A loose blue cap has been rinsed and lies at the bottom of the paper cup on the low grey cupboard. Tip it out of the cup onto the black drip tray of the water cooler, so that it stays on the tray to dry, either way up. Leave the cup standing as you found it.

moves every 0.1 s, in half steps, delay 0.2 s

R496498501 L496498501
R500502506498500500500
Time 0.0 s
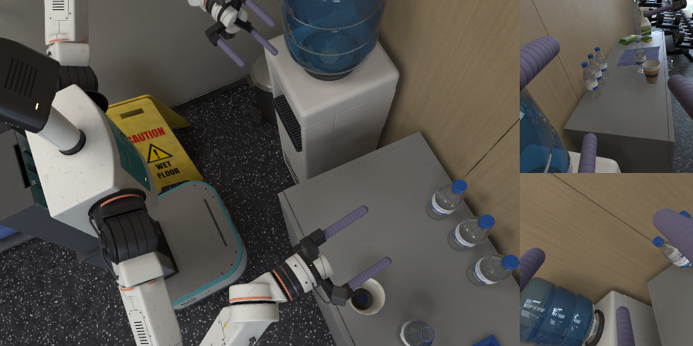C568 R528700296584507553552516416116e420764218 L478709408565507424424501435116e346691492

R506510515494502501500
R518524531487504505500
R528540547480506509500
R535550557474510511500
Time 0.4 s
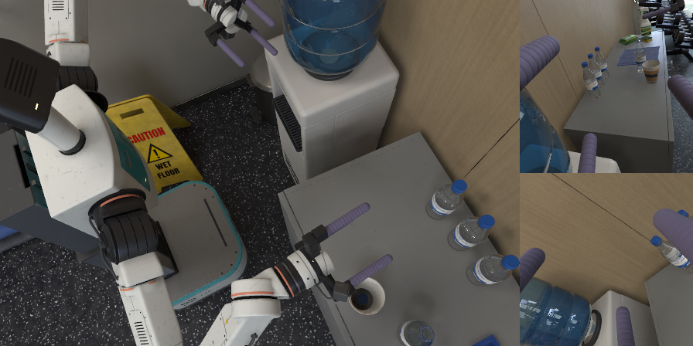C568 R530702298585510552551514415116e421763218 L478708408565507424424501435116e346690492

R533556560469512510500
R529558559467512510500
R524556554467514510500
R518552547467514508500
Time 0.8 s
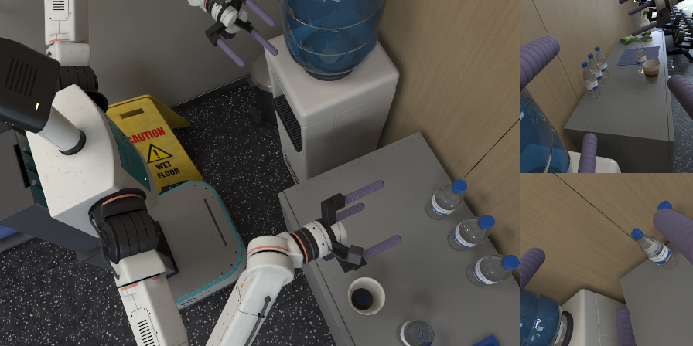C568 R538714310587526542544499410116e429749217 L478709408565507424424501435116e346690492

R513550542469514508500
R507548537469514510500
R502548533469514510500
R499548527467516510500
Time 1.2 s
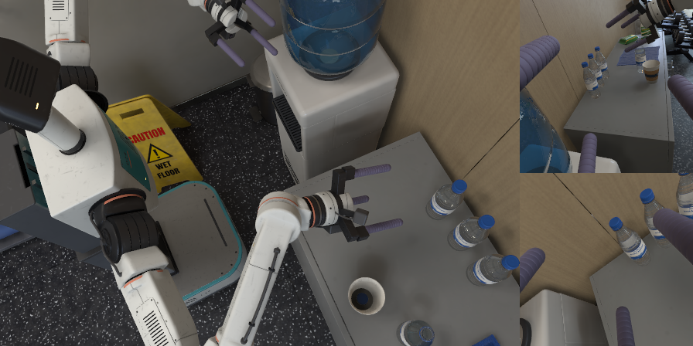C568 R542726320588541525535480408116e441733221 L478709408565507424424501435116e346690492

R495546522467516508500
R492546516469516508500
R488548511471516507500
R483546506468518506500
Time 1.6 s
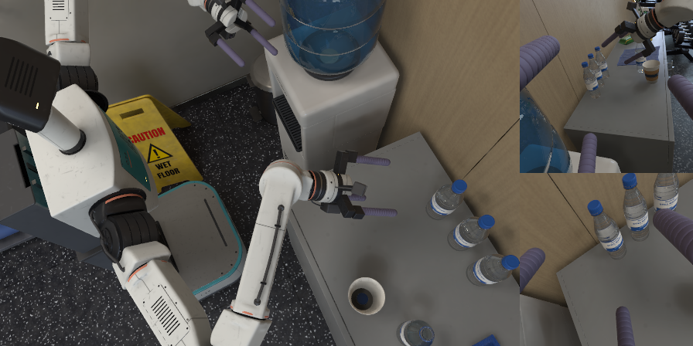C568 R542737326586550504527460412116e453718230 L478709408565507424424501435116e346690492

R481546499468518506500
R480546493468518506500
R478548487468518504500
R479546481469516501500
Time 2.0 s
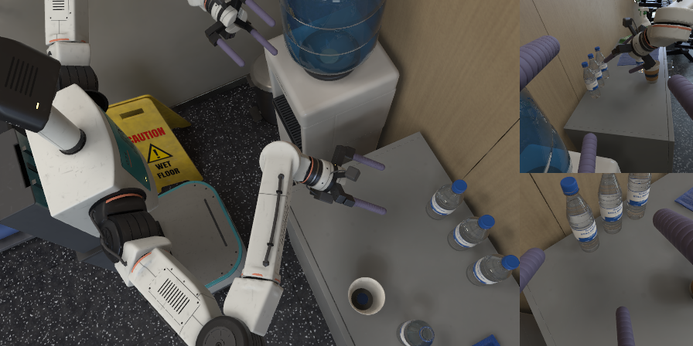C568 R539748327583552481518442421116e462706242 L478709408565507424424501435116e346690492

R477546475469516501500
R475546467467516502500
R476546461467516502500
R476546452467514502500
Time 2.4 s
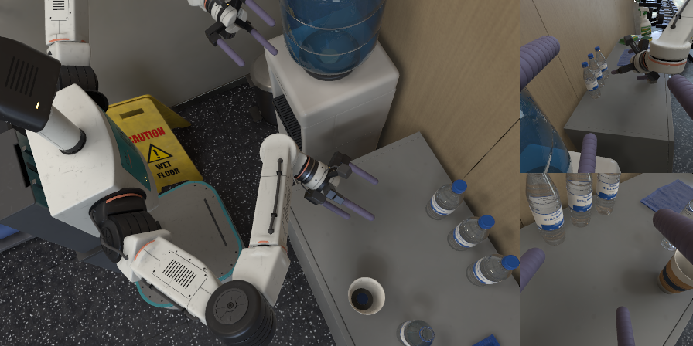C568 R535759322579546459510425435116e468697256 L478709408565507424424501435116e346690492

R478546444467512502500
R478546435465512500500
R476544430465510500500
R475542424466508502500
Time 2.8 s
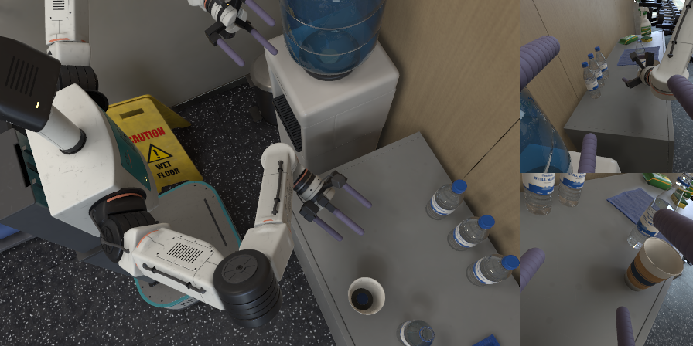C568 R531768313574535443505412453116e471691268 L478709409565507424424501435116e346690492

R473540418466508502500e516508533
R476534421470506503500e514512532
R479530431474504504500e513510526
R484518451480502503500e511510520
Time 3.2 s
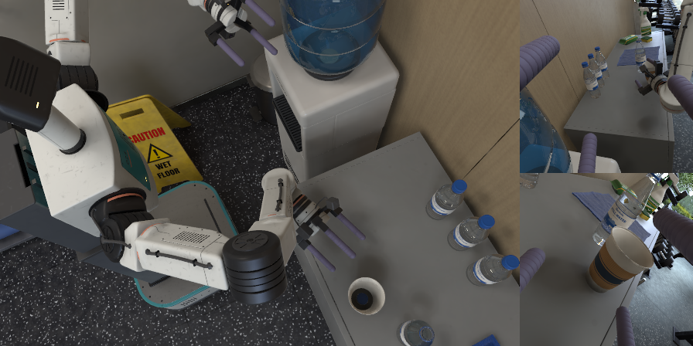C568 R525779294569517430504402480116e474691277 L478708409565507424424501435116e346690492

R488510468488502501500
R492504484494502501500
R494500493
hold
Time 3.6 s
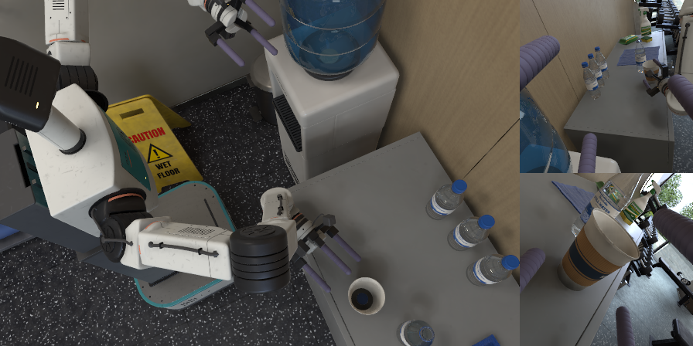C568 R523783284568509427505400493116e476692281 L478708408565507424424501435116e346690492

R498498499500500500500
hold
R504500493
R515504484
R529508466
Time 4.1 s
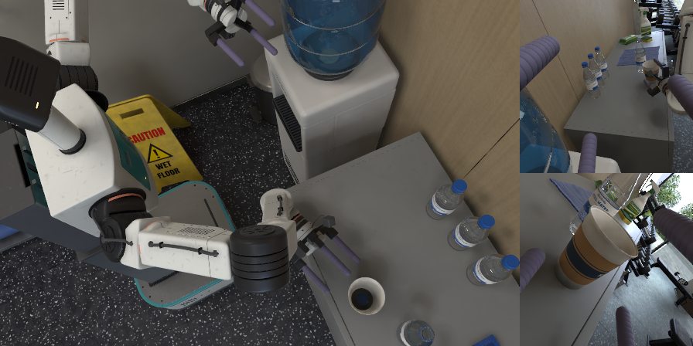C568 R522783284568509427506400494116e476692281 L478708408565507424424501435116e346690492

R541512451
R546512445
R545510450
R534504463
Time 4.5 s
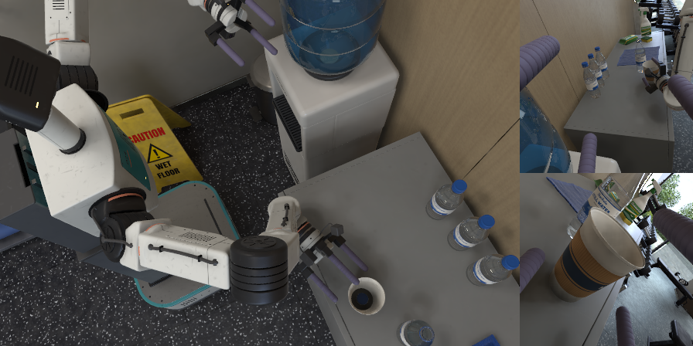C568 R529785277568509427506400494116e476694275 L478709409565507424424501435116e346690492

R520500474
R509500487
hold
hold
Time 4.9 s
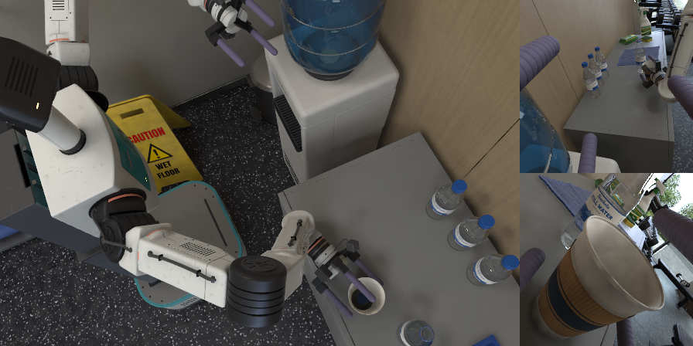C568 R537787268568509427506400494116e474697267 L478708408565507424424501435116e346690492

R496496501500500500466
hold
R498498500
hold
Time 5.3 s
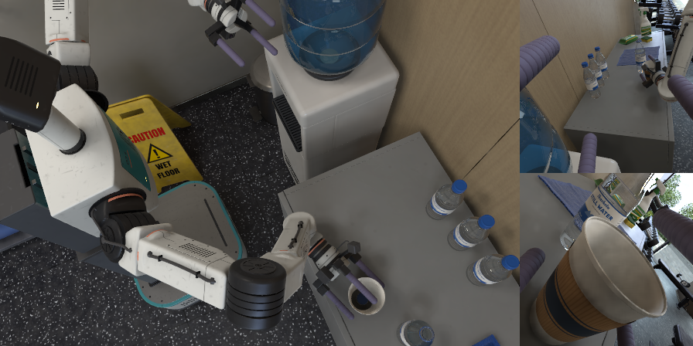C568 R537787268568509427506400494116e474697266 L478709408565507424424501435116e346690492

hold
hold
hold
hold
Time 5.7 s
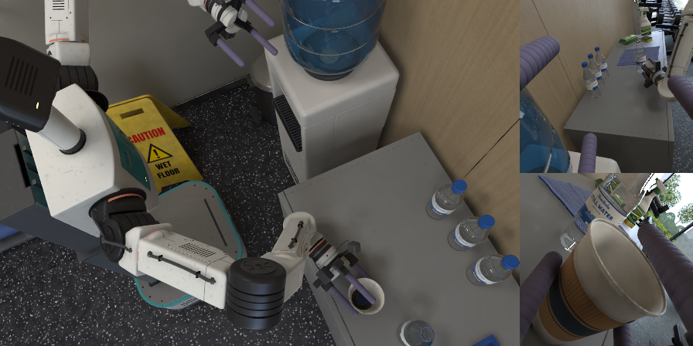C568 R537787268568509427506400494084e474697267 L478709408565507424424501435116e346690492

hold
hold
R496496499
R496494499
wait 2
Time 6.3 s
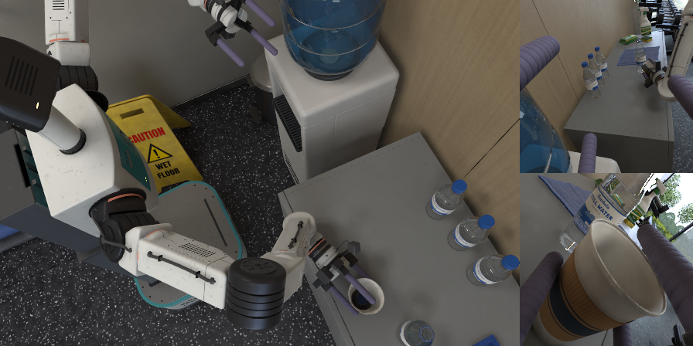C568 R537787268568509427506400494082e474697267 L478709408565507424424501435116e346690492

R498496500
R497486505
R493474514
R484462537
R474454560500498498500
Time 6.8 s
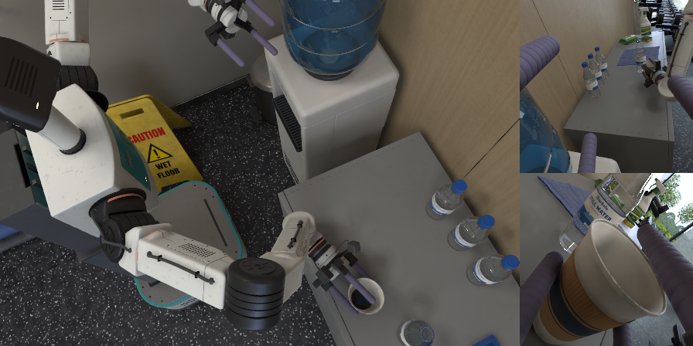C568 R537785268568509427506400494083e473696267 L478709408565507424424501435116e346690492

R467456582503494495500e503474547
R462464594508490492500e504478550
R463472598514486488500
R463478600517480485500
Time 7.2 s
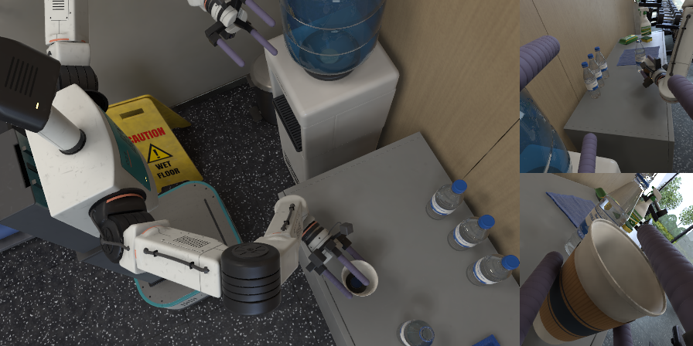C568 R532777281570509429505400493083e473690273 L478709408565507424424501435116e346690492

R462484602517478485500
R460488603519476485500
R460492603519476487500
R458496603519476487500
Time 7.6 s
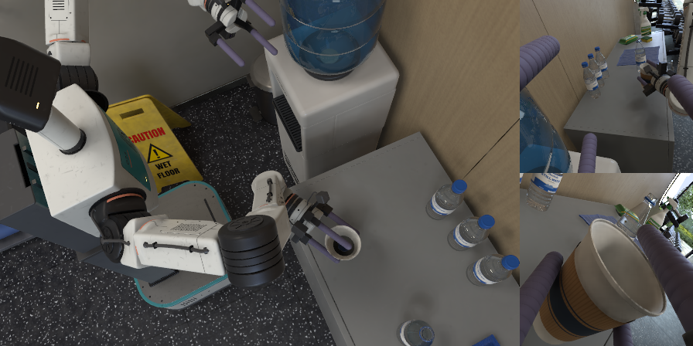C568 R524772303580509440497402481083e474685285 L478708408565507424424501435116e346690492

R456502604522474488500
R455506602522474490500
R454514598520474491500
R452520598521474493500e497514594
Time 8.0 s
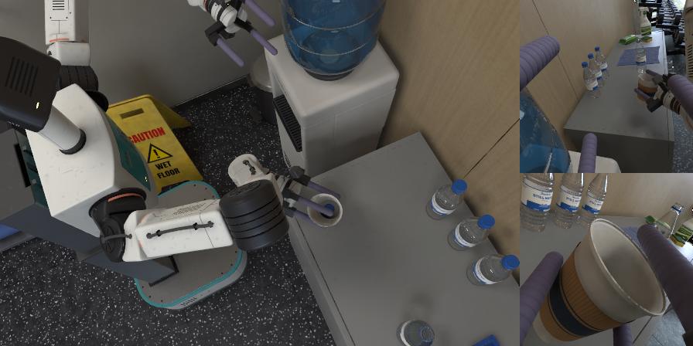C568 R515772326590509458493407465083e475685301 L478709409565507424424501435116e346690492

R452528596523472494500e490514599
R449534593523472494500e488522600
R446542588524472496500e483530599
R447548583524472498500e482538593
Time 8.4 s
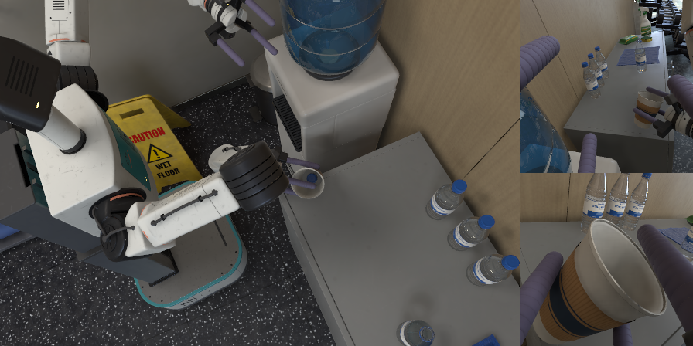C568 R505776348597509478496414449083e474687322 L478709409565507424424501435116e346690492

R446552580523470501500e482548585
R445558578523470501500e475550589
R449560577523470502500e473554581
R454562580524470504500
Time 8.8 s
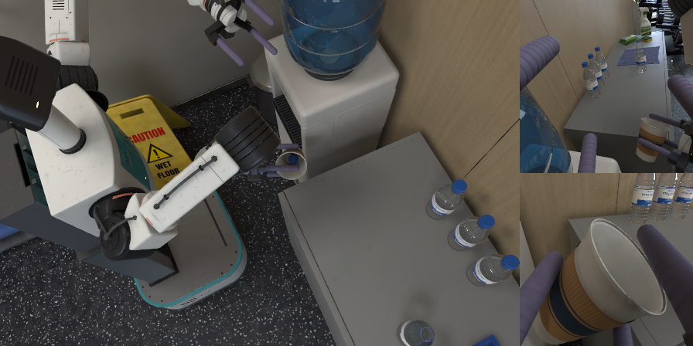C568 R493787368600508501507424435083e469695344 L478708409565507424424501435116e346690492

R458562580522472505500
R461564582522472507500
R463562583523470509500e501572520
R465562583521470509500e507570511
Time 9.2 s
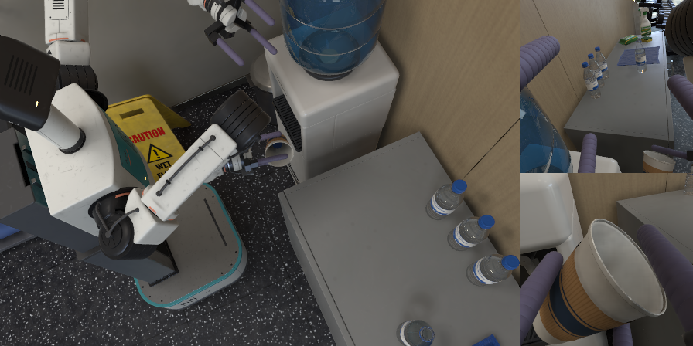C568 R483801386597508524524437426083e463708360 L478708409565507424424501435116e346690492

R467564582521470509500e511572503
R469564584521470511500e512576497
R472564585520474514500e521578484
R477562582517478512500e535588460
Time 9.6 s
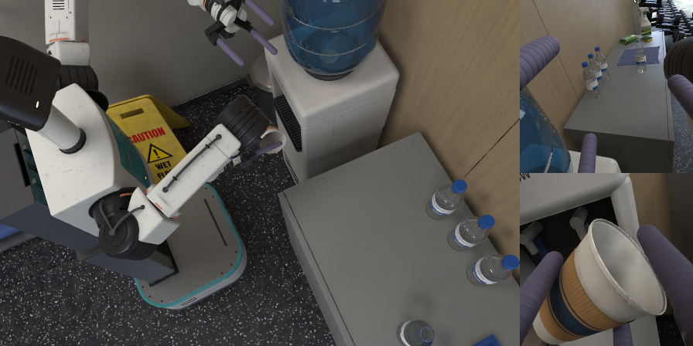C568 R476813402590508543541450423083e462723365 L478709409565507424424501435116e346690492

R488556569513484509500e533584457
R499546552510488506500e517562471
R504532534505494505500e505540486
R507518519e505522488
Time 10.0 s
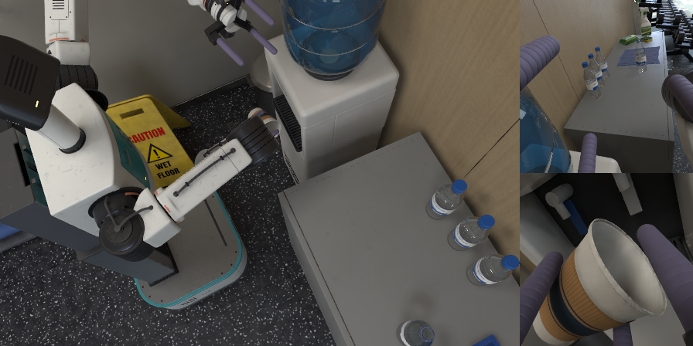C568 R470829423580508560558467426083e466742361 L478708409565507424424501435116e346690492

R506506507
R504500499
hold
hold
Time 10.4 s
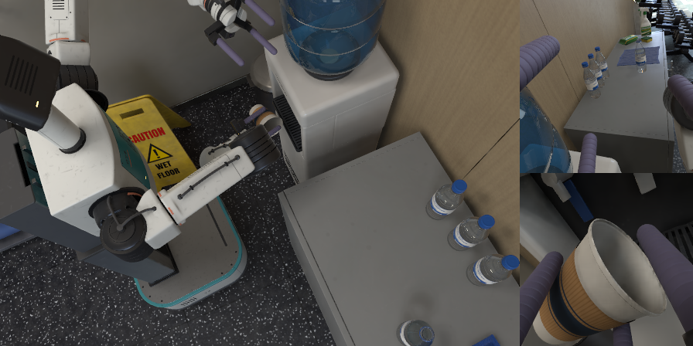C568 R471834429578508562561470427083e466748360 L478709409565507424424501435116e346690492

hold
hold
hold
R501498496
hold
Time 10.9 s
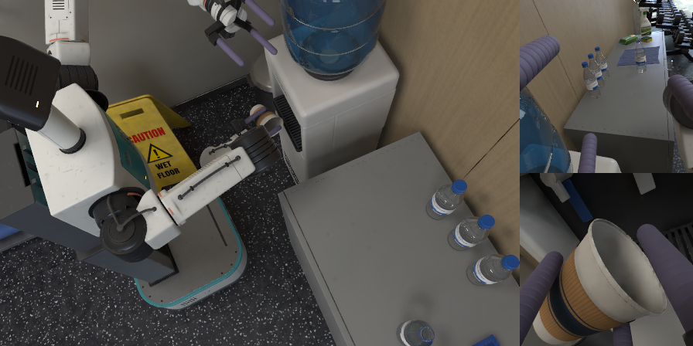C568 R471834429578508562561469427083e467747359 L478709409565507424424501435116e346690492

hold
hold
R507498502502498501500
R518498508505498503500
R534498514510500506500
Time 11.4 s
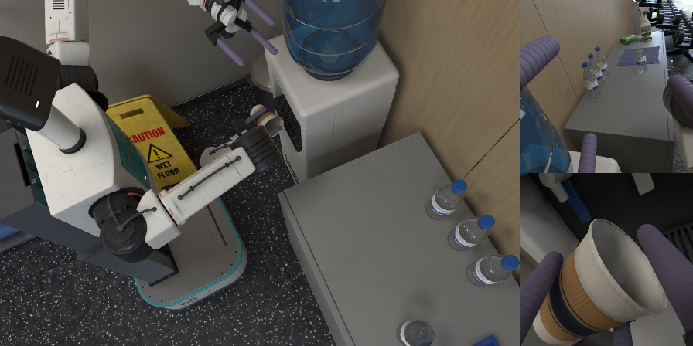C568 R471834428578508562561469427083e467747359 L478709409565507424424501435116e346690492

R547498521515500511500
R556500525520500514500
R558502525522500515500
R553508524523500517500
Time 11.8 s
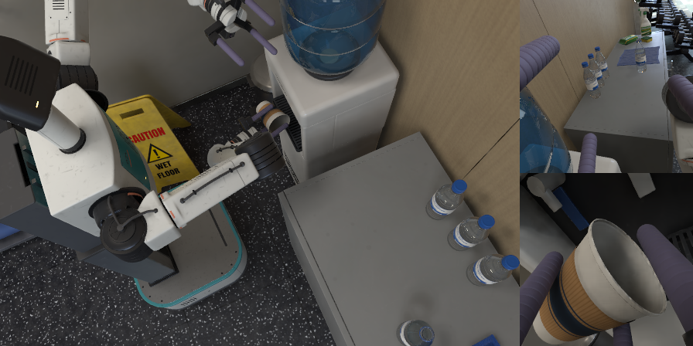C568 R478834432578507563563478425083e470749354 L478709409565507424424501435116e346690492

R547512521525498518500
R535512516525498518500
R521510509525500517500
R509506502520500514500
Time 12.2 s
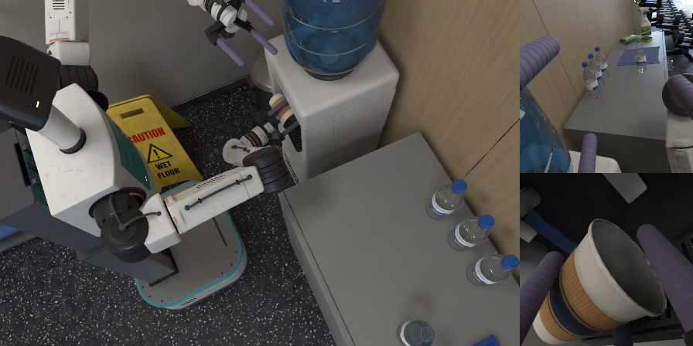C568 R491836438577506564564499423083e473754347 L478709409565507424424501435116e346690492

R502504500517498510500
R500502498515500509500
R497500497513500509500
R500496498510500508500
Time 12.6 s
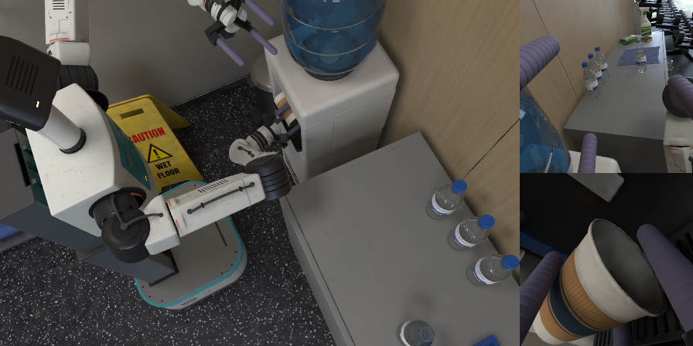C568 R494838439576503565563518425083e474759344 L478708409565507424424501435116e346690492

R500496498510500506500
R498496499508500506500
R498498499505500505500
R500498498
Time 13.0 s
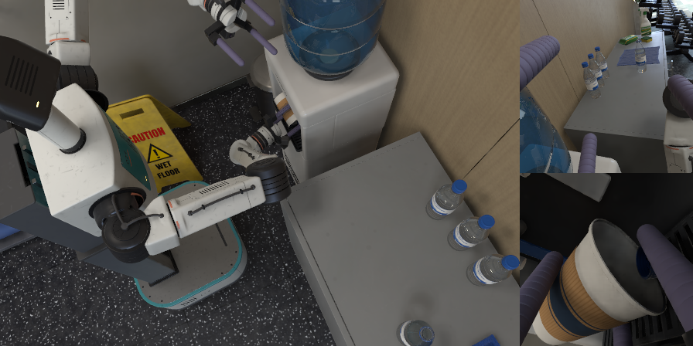C568 R494838439576503565562528426083e474761343 L478708409565507424424501435116e346690492

hold
hold
hold
hold
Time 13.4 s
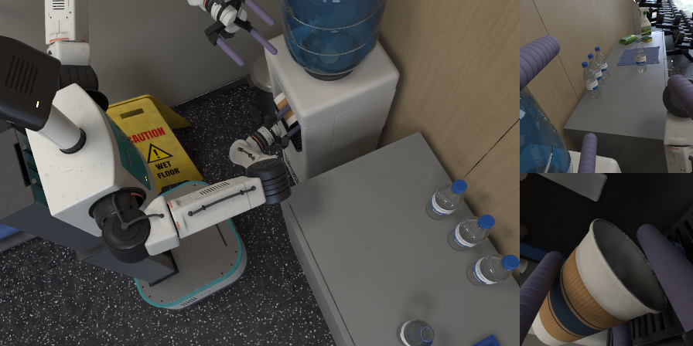C568 R494838439576503565561531427083e474761343 L478708409565507424424501435116e346690492

hold
R496496501
R491496506
R481496513500500498500
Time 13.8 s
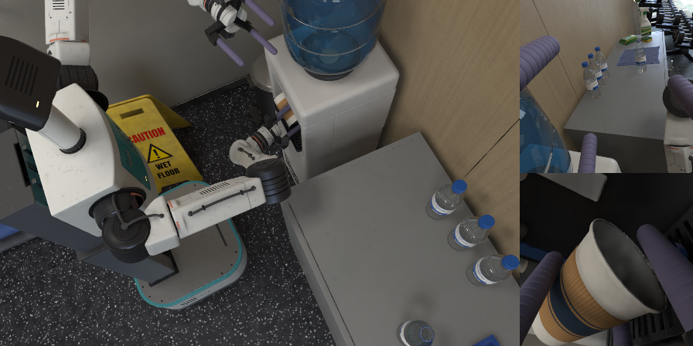C568 R494838439576503565561531427083e474761343 L478709409565507424424501435116e346690492

R466494513497500497500
R448488499493500496500
R435482479488500493500
R430474460483500488500
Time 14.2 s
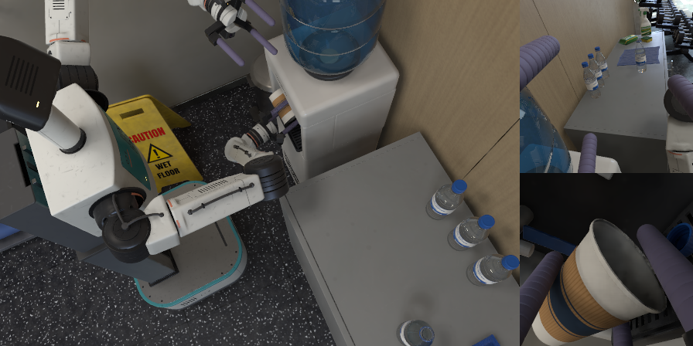C568 R488838442576503565561529426083e472761345 L478709409565507424424501435116e346690492

R432466443479502483500
R451456426477506481500
R471448417477510483500e500434525
R494440411477516483500e498424525
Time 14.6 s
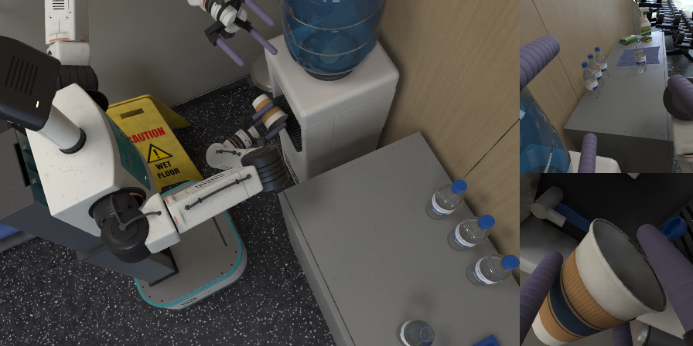C568 R475833434577505564563514424083e472755349 L478708409565507424424501435116e346690492

R509436411477518483500
R519436411475520483500
R525436411475522483500
R530436412474522486500
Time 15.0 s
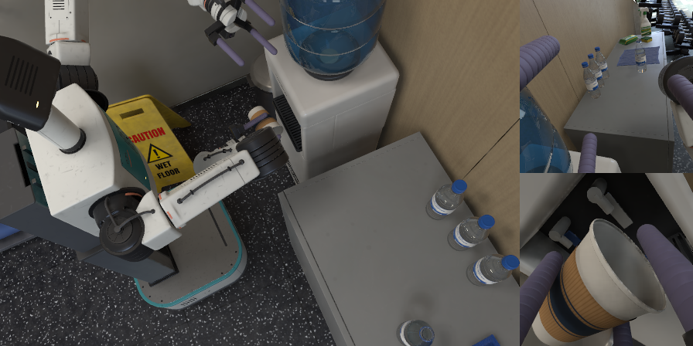C568 R472819413583506555555490417083e472739354 L478709409565507424424501435116e346690492

R532436414474524488500
R536436413474524488500
R536438415474524488500e493426487
R539440416475524490500e485424489
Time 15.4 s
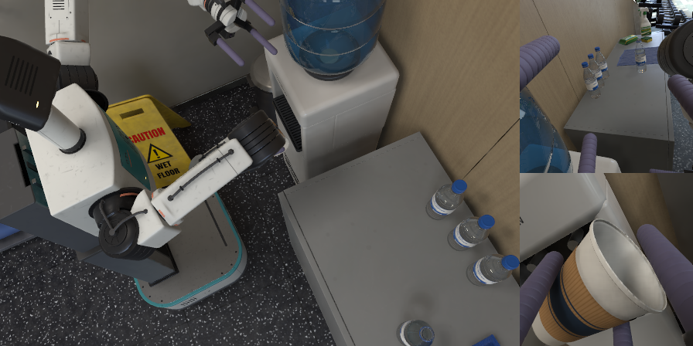C568 R479806395591508540540468414083e471721354 L478708409565507424424501435116e346690492

R539442418473524492500e488426478
R546446420473526492500e509440452
R552452421474526494500e520452433
R555454424474526496500
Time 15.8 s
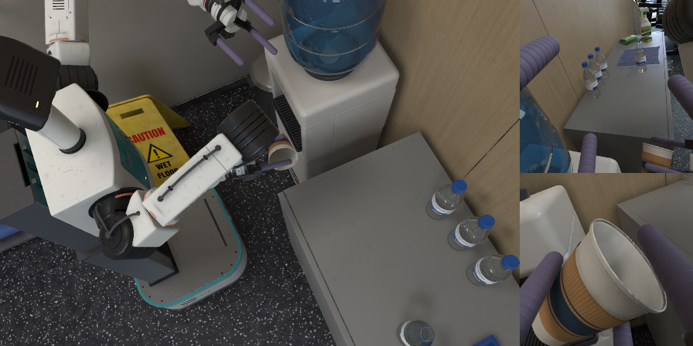C568 R487794377597508522523448418083e469704351 L478708409565507424424501435116e346690492

R556454428475526498500
R555456431475524498500
R554458429473524500500
R551464423474526502500
